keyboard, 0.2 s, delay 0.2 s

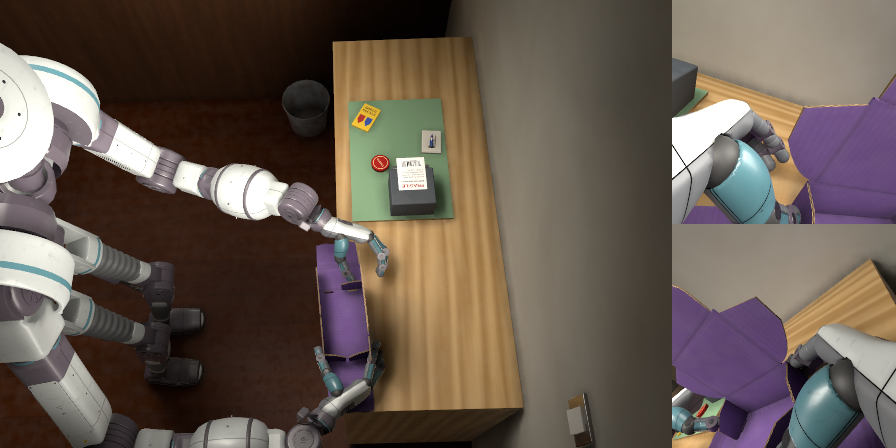R -17 1552 365, -6 22 97, 100 4 6, 119, tips 22 -16 151, 31 128 154, 6 122 155. L 26 1548 566, 24 60 -76, -96 6 -26, 54, tips 18 -23 153, 30 -98 155, 5 -98 154. Base. Camera 2393, -3 91 42, 100 3 0

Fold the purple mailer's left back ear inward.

R> x14 thumb 1 2 0 index 1 -4 2 L> d9 s10 k2 q1 z9 thumb 1 1 0
